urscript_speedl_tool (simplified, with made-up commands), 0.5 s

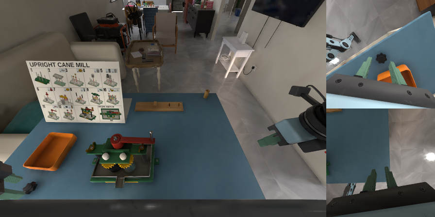R 312 322 157, -4 98 18, 99 1 16, 24. L -475 452 62, 0 100 -1, -71 1 71, 49. Base. Head 0 48. Camera 510, 0 74 67, 100 0 0

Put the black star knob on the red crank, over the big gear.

right: speedl(in_tool([0.000, 0.000, 0.000, 0.00, 0.00, 0.00]), a=5)
right: rq_move(199)
left: speedl(in_tool([0.000, 0.004, 0.018, 0.01, 0.01, -0.01]), a=5)
left: rq_move(141)
set_base([0.000, 0.000, 0.000])
set_head([0.00, 0.00])
